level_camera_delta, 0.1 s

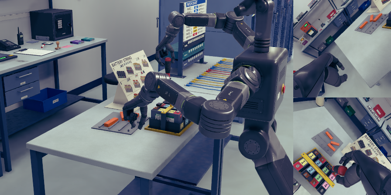R 109 482 2042, 30 95 -7, -92 31 22, 38, tips 15 20 124, 24 74 125, 6 73 125, -10 41 65, -22 39 58. L -36 591 1451, 0 100 0, 81 0 -58, 6, tips 16 -32 124, 16 -62 126, 6 -43 74, -10 -40 66, -22 -39 59. Base. Camera 792, 0 31 95, 100 0 0

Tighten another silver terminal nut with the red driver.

R501500499500444501499t500500500i500500500m500500500r500500500l500500502 L500500500500500500501t500500500i500500500m500500500l500500499 B500500500
